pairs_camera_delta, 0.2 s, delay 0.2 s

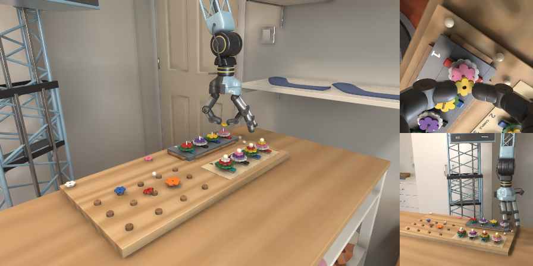R 91 -34 981, 1 95 32, 96 8 -25, 17, tips 0 -23 157, 30 106 171, 0 17 160, -30 100 173. Camera 373, -1 -95 -32

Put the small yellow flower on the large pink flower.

position x=+1 y=+4 z=+2 rotation rx=+0.4 ry=+0.0 rz=-0.3 grip=-15 thumb thumb_x=+0 thumb_y=+2 thumb_z=-1 index index_x=+0 index_y=+0 index_z=+0 middle middle_x=+0 middle_y=-5 middle_z=-2 ring ring_x=+0 ring_y=+0 ring_z=+0
